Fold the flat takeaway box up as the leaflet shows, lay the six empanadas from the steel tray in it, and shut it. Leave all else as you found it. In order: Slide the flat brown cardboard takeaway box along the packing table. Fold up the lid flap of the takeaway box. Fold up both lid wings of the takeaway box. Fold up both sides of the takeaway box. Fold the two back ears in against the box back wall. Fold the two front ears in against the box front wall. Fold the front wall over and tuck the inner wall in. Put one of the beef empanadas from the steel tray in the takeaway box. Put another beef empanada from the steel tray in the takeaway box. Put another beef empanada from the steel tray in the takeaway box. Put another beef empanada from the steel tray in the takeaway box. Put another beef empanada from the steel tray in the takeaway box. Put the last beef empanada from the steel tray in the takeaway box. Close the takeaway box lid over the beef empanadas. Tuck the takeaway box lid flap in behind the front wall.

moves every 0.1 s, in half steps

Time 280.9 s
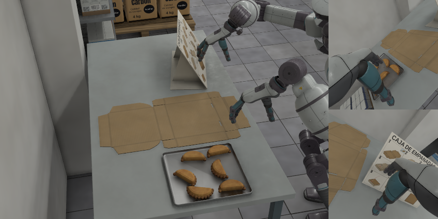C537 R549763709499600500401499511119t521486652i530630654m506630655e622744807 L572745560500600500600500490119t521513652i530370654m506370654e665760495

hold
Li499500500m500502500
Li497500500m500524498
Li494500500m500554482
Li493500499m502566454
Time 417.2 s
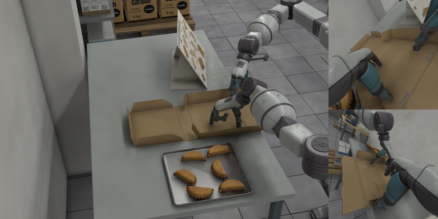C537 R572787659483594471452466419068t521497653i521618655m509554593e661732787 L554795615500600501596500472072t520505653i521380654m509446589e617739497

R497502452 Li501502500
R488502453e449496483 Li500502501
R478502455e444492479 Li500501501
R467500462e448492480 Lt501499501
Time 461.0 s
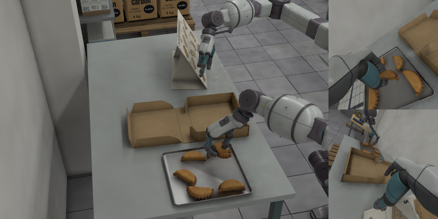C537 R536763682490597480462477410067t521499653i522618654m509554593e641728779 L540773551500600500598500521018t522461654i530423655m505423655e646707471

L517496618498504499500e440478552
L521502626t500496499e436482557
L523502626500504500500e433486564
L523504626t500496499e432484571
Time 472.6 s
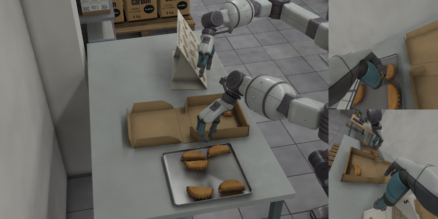C537 R536764682490597480462477410067t521499653i522618654m509554593e641727779 L531773569493600496584508553012t521458653i530426655m506426655e624701493

L520500527500508500500
L549502568500520500500
L570504597500528500500e488490519
L575504606500530500500e483488528
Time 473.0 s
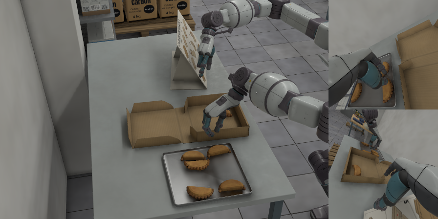C537 R536764682490597480462477410067t521499653i522618654m509554593e641727779 L539773581492600497590508543012t521458653i530426655m506426655e623700495

L573502605501530498500e482486530
L574504603501530496500e479492533
L570504597501528496500e478492535
L563502588501526498500e477494538
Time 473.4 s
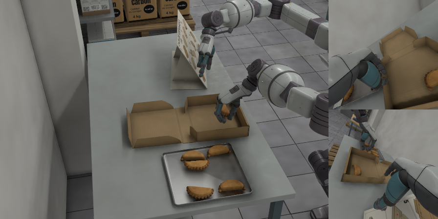C537 R536764682490597480462477410067t521499653i522618654m509554593e641728779 L555774603493600498597508523012t521458653i530426655m506426655e619698501

L548502570501520498500e481498527
L533502547501514498500e487500518
L517502523e493498512
hold
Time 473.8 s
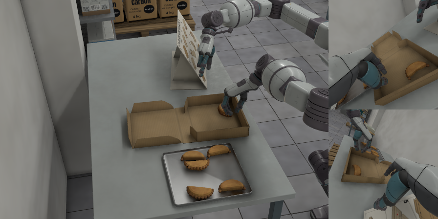C537 R536764682490597480462477410067t521499653i522618654m509554593e641727779 L563774614493600499599507512012t521458653i530426655m506426655e616697506

hold
hold
L497500492500496500500
L473500460503474499500t500503500i500497500m500497500
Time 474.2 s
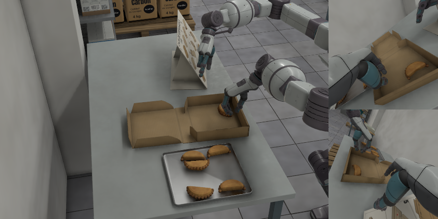C537 R536764682490597480462477410067t521499653i522618654m509554593e641728779 L562774613493600499599507513012t521458653i530426655m506426655e616697506

L446500422503450499500t500507500i500493500m500493500e506502489
L433500400503436499500t500509500i500490500m500491500e505502491
L430500396501434498500t500511500i500489500m500489500e502504494
L430500396501434498500t500511500i500489500m500489500e500508496
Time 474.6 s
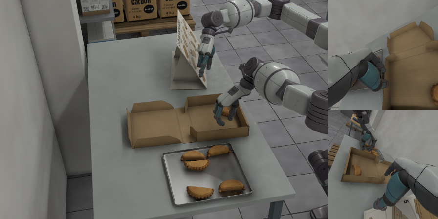C537 R536764682490597480462477410067t521499653i522618654m509554593e641728779 L550774595495600499586505551031t521467653i530416655m505416655e617698504

L430500396501432498500t500510500i500491500m500490500e496510500
L432500397501432498500e492514505
L432500397501434498500e490512509
L430500396501434498500
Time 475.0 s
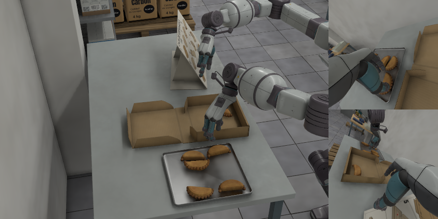C537 R536764682490597480462477410067t521499653i522618654m509554593e641727779 L536774574498600500552501585049t521477653i530408655m505407655e616701504

L432500397501434498500e484510520
L435502400499436497500e484492530
L439498408498440499500e479490539
L453498433498456499500e482502530
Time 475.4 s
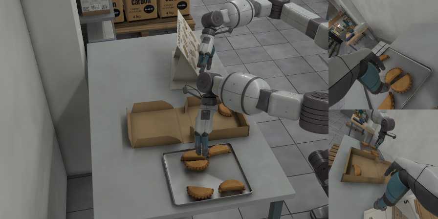C537 R536764682490597480462478410067t521499653i522618654m509554593e641727779 L522774553500600501509499600050t521477653i530407655m505407655e613701509

L470498456500472500500e490494522
L487500478499486502500e494488515
L497496492e497492507
hold
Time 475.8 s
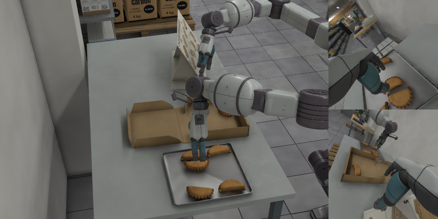C537 R536764682490597480462477410067t521499653i522618654m509554593e641727779 L519774547500600501496499600050t521477653i530407655m505406655e611700512

L500500500498500499500
hold
L500506500
L498532499500504500500
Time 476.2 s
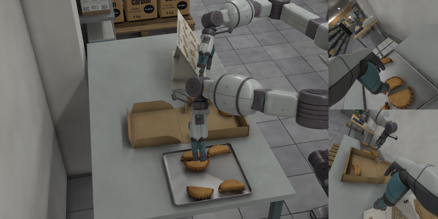C537 R536764682490597480462477410067t521499653i522618654m509554593e641728779 L519775547500600500496500600050t521477653i530407655m505406655e611701512

L498560499500508500500
L498570499500508500500
L498562499500506500500e494522500
L498548499500504500500
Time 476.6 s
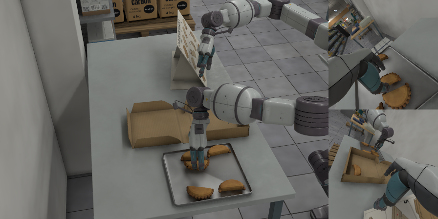C537 R536764682490597480462477410067t521499653i522618654m509554593e641727779 L518787547500600500501500600050t521477653i530407655m505406655e610707511

L500536500t500499500i500501500m500501500
L502530501
L500524500
L500514500m500501500
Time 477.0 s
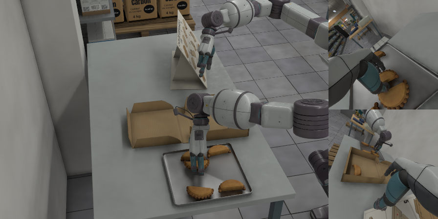C537 R536764682490597480462477410067t521499653i522618654m509554593e641727779 L518794547501600500502500600048t521476653i530408655m505407655e609710511

hold
Lt500498500i500503500m500502500
Lt500499500i500502500m500501500
L499502502t501490498i500508498m500503499
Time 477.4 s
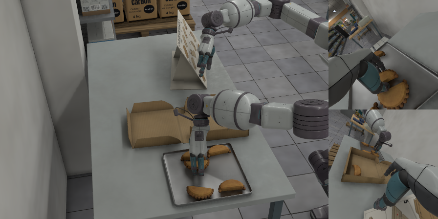C537 R536764682490597480462477410067t521499653i522618654m509554593e641727779 L518794547500600500502500600046t521475653i530409655m506409655e609710511

L499502502500500500500t501481496i500513497m500506498
Lt502473494i500517496m501509498
L500500500t502474493i500516496m501510498
L499498502t502479493i500514496m500509498
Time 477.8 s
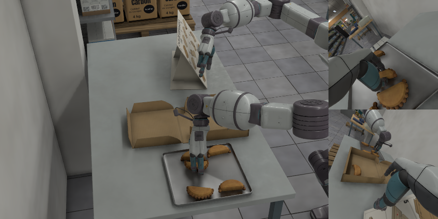C537 R536764682490597480462477410067t521499653i522618654m509554593e641727779 L518795547500600500502500600015t522455650i530423652m506417653e609710512

Lt502483494i499513496m500508498
L501500503t502485495i499513497m500508499
L501500503t502485495i499513497m500507499
Lt502483494i500514496m500507499
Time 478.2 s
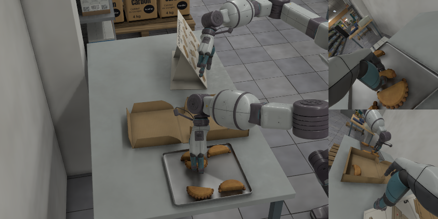C537 R536764682490597480462477410067t521499653i522618654m509554593e641727779 L518795548500600500502500600008t522452649i529426652m506422652e609710512

L499498502i500514495m500508498
Lt502485495i500513496m500506498
Lt502488496i500511497m500505499
Lt502490498i500509498
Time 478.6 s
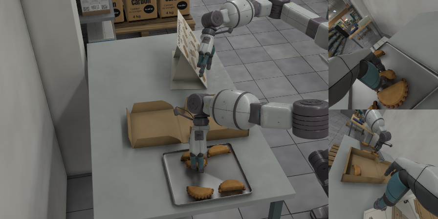C537 R536764682490597480462477410067t521499653i522618654m509554593e641727779 L518794548500600500502500600006t521453650i530428653m506425653e609710512

Lt502493499i500507499m500503500
L500496500t502496499i500504499m500502500
L500476500t501497499i500503499
L500452500t501497500i500502500m500502500
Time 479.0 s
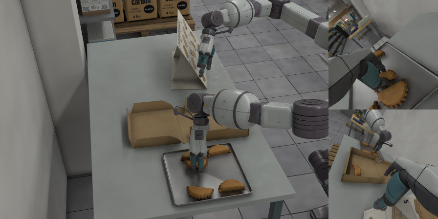C537 R536764682490597480462477410067t521499653i522618654m509554593e641727779 L518793548500600500502500600013t521458652i530426654m506424654e609710512

L500424500t501497500i499502500e511460498
L505410504500504500500t501497500i499502500m500502500e513450499
L513416522500514500500e517450496
L525438542500524500500t501496499i500503499e518456492
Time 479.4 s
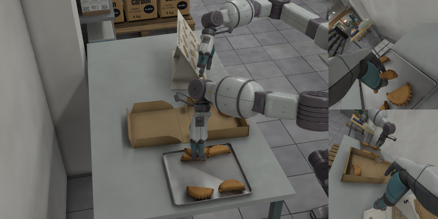C537 R536763682490597479462477410067t521499653i522618654m509554593e641727779 L519776550500600500506500600018t521462654i530424655m505423655e612700511

L542472565499540497500e518470486
L552490582501552498500e520474482
L559504593501558498500t500496499e517482483
L562504596500560500500e516482485
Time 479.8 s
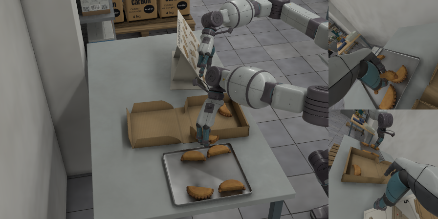C537 R536764682490597479462477410067t521499653i522618654m509554593e641727779 L529772566500600499539501592018t521462654i530425655m505423655e616695508

L562504596503560499500i500502499e513486488
L562502596503560499500e511490489
L560504596503560499500e507494492
L560504596503560499500i500502500e503498499
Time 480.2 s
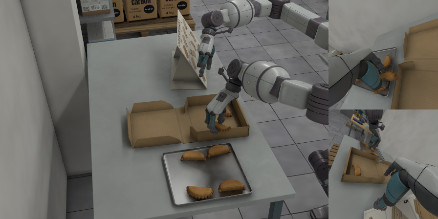C537 R536763682490597479462477410067t521499653i522618654m509554593e641727779 L541773584500600499571501571019t521463654i530424654m505423655e617692507

L559504597503560499500e503496499
L559504597503560499500e499498502
L555504587503556499500e497504501
L546504575503548499500e497502501
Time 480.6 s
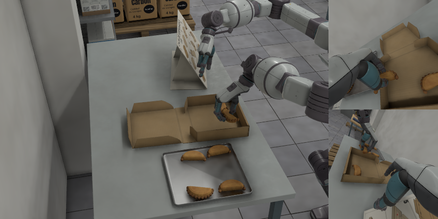C537 R536763682490597479462477410067t521499653i522618654m509554593e641727779 L554774606499600499595501530019t521463654i530424655m505423655e617691508

L533504553503534497500
L521502534503522497500
L509500516503510499500
hold
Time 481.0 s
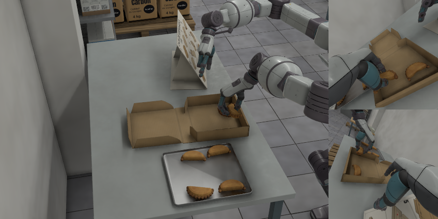C537 R536764682490597480462477410067t521499653i522618654m509554593e641727779 L560774614500600499599500512019t521463654i530424655m505423655e617692508

hold
hold
hold
hold
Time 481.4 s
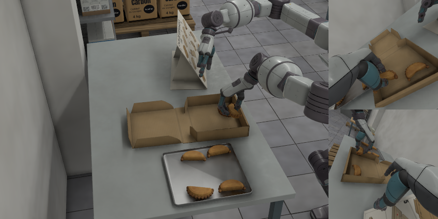C537 R536764682490597480462477410067t521499653i522618654m509554593e641727779 L560774614500600500599500512019t521463654i530424655m505423655e617692508

hold
hold
hold
hold
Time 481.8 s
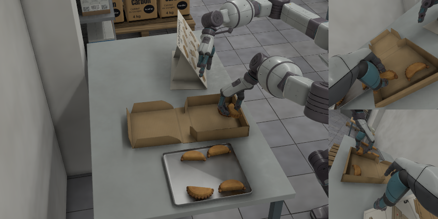C537 R536764682490597480462477410067t521499653i522618654m509554593e641727779 L560774614500600500599500512019t521463654i530424655m505423655e617692508

L500532500
L499564502e483534504
L499578502e481542506
L499566502502500501500e486534503
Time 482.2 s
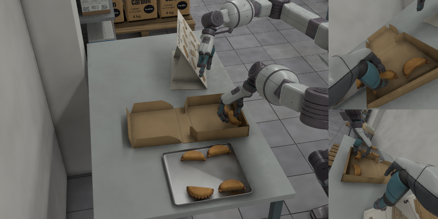C537 R536764682490597480462477410067t521499653i522618654m509554593e641727779 L559784614500600500599500512019t521463654i530424655m505423655e614697509

L502552501
L502536501
L500526500t501497499i500501499m500501499
L498518499i500500499m500500499
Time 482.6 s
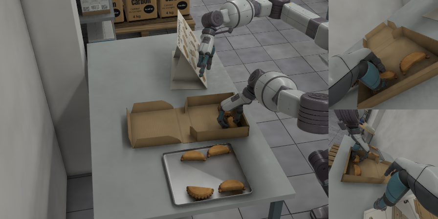C537 R536764682490597480462477410067t521499653i522618654m509554593e641727779 L560794614500600501599500512020t521463654i530424655m505423655e612703510

L496508499t500501500i500496500m500496500
L496504499t500499500i500499500m501499500
L494504500t500502499i500496500m501496500
L494502500t500499499i500499499m501499499
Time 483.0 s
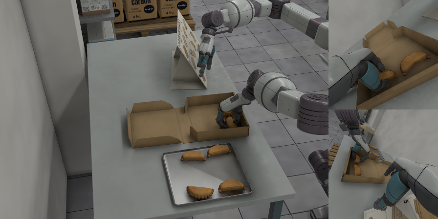C537 R536763682490597480462477410067t521499653i522618654m509554593e641727779 L559794614500600501599500512027t521466654i530420655m506419655e612704510

L494494498t501502499i500495500m500496500
L496480499t501500499i500497500m500498500e506480502
L496452499t501504500i500494500m500494500
L498428499t500502500i500499500m500498500
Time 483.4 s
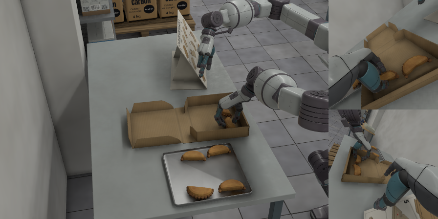C537 R536764682490597480462477410067t521499653i522618654m509554593e641728779 L558788614500600501599500512034t522469653i530414654m506414654e613701509

L498414489500506500500t500505500i500496500m500496500e527456478
L498420471499514497500t500505500i500496500m500496500e538460461
L494446436501532498500e563484419
L491480405501550498500e583520384
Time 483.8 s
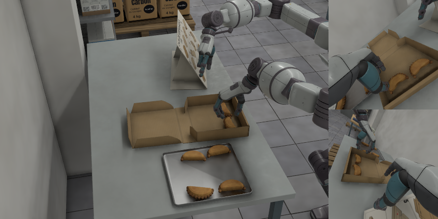C537 R536764683490597479462477410067t521499653i522618654m509554593e641727779 L557774605501600500600499496043t522473653i530410655m506410655e621693500

L488496384502560501500e597536374
L490500381502560501500e602534385
L491502389503556499500e596520406
L493502401503552499500e582524426
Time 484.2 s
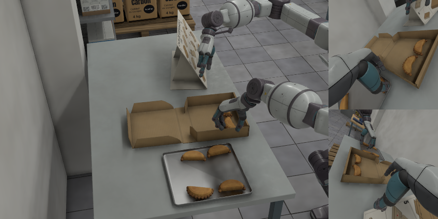C537 R536763682490597480462477410067t521499653i522618654m509554593e641727779 L555774581500600500590500456044t522474653i530410655m506410655e641699477

L491502407503550499500e565536441
L491504407503550499500e553550450
L489502406503548499500e543576454
L491504405501550498500e534584462
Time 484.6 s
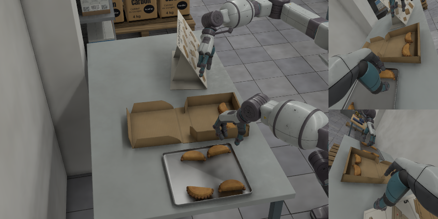C537 R536764682490597480462477410067t521499653i522618654m509554593e641727779 L553774562500600500569500427044t522474653i530410655m506410655e652709466

L491506400501552498500
L490502396500554500500
L489502389501558498500
L488502384501560498500e490528503
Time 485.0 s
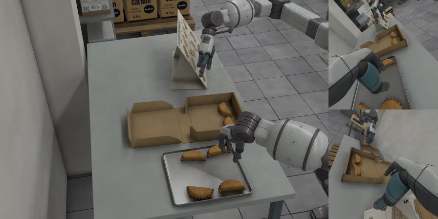C537 R536763682490597480462477410067t521499653i522618654m509554593e641727779 L551774540499600501534501406044t522474653i530410655m506410655e656722462

L489504393501558498500e479518509
L491504411499548497500e473510513
L494504438497534497500e478504513
L495498464496520499500
